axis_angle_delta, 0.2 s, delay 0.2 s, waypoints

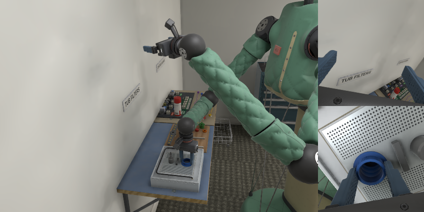R 663 50 68, 0 0 -100, 80 -60 0, 44. L 781 117 698, 38 -92 -7, -91 -39 13, 110. Camera 935 1117 884, -12 -90 -41, -98 17 -7

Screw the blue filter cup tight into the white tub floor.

right position: 0.0 -0.1 -0.2; rotation: 0.02 0.01 -1.00 23.0; gripper: 3.4
left position: 0.0 0.0 0.0; rotation: 0.90 -0.39 0.18 0.1
